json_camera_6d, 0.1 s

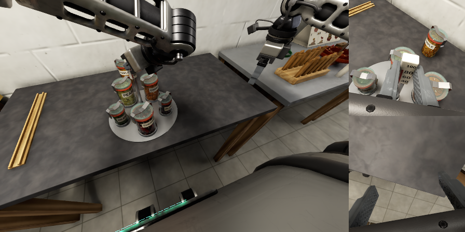R 316 -161 462, 0 62 79, 60 -63 49, 93. L -134 -161 371, -68 -6 73, 60 -63 50, 21. Base. Head -20 52. Camera 424, 0 -62 -78
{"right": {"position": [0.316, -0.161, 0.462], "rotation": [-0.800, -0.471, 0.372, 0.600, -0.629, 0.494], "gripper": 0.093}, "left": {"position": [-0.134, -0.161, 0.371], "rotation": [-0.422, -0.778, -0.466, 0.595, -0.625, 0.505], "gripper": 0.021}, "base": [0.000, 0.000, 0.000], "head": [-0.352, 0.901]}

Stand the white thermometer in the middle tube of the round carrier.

{"right": {"position": [0.316, -0.161, 0.462], "rotation": [-0.800, -0.471, 0.371, 0.600, -0.629, 0.494], "gripper": 0.093}, "left": {"position": [-0.134, -0.151, 0.383], "rotation": [-0.425, -0.774, -0.469, 0.593, -0.630, 0.502], "gripper": 0.000}, "base": [0.000, 0.000, 0.001], "head": [-0.351, 0.901]}
